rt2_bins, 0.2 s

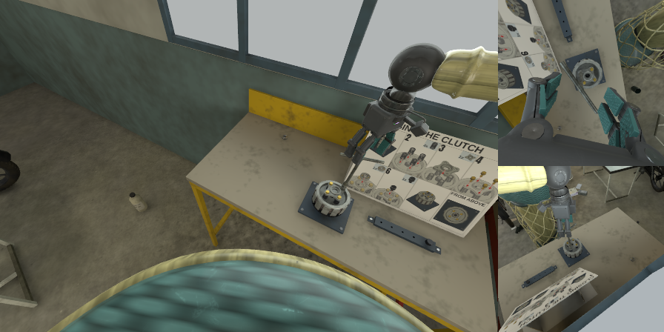R 577 -245 300, 0 -1 -100, -55 83 0, 76. Base. Camera 126 12 729, 63 10 -77, 16 -99 0

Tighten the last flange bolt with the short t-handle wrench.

0 128 128 129 128 127 209 83 128 128 128
